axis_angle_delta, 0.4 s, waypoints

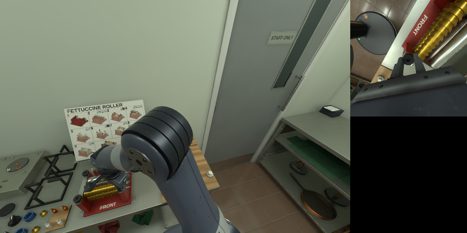R 355 307 143, 0 0 -100, 62 78 0, 29. Base. Camera 25 133 749, 78 -20 -59, -25 -97 0

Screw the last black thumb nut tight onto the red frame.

position: 0.0 0.0 0.0; rotation: 0.00 0.01 -1.00 55.9; gripper: 1.5
base: 0.0 0.0 0.0
